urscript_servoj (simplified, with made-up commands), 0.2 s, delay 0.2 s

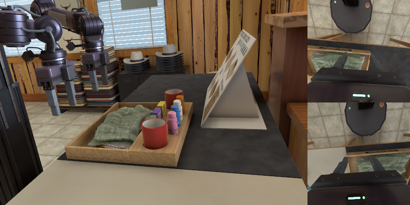R joints -25 14 -24 111 -14 -82 43, 268 -111 131, 0 0 -100, 0 100 0, 69. L joints -25 15 -23 111 -18 -82 44, 267 115 131, 0 0 -100, 0 100 0, 69. Torso joints 941. Base. Camera 695 -668 341, -27 91 -33, 96 25 -9
right: servoj([-0.4298, 0.2508, -0.4274, 1.9304, -0.2519, -1.4336, 0.7425])
right: rq_move(95)
left: servoj([-0.4376, 0.2538, -0.4040, 1.9343, -0.3058, -1.4244, 0.7720])
left: rq_move(94)
set_torso([0.941])
set_base([0.000, 0.000, 0.0000])

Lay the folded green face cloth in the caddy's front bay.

right: servoj([-0.4955, 0.3185, -0.4664, 2.0015, -0.2236, -1.4172, 0.7805])
left: servoj([-0.5021, 0.3161, -0.4395, 2.0015, -0.2784, -1.4100, 0.8070])
set_base([0.000, 0.000, -0.0001])
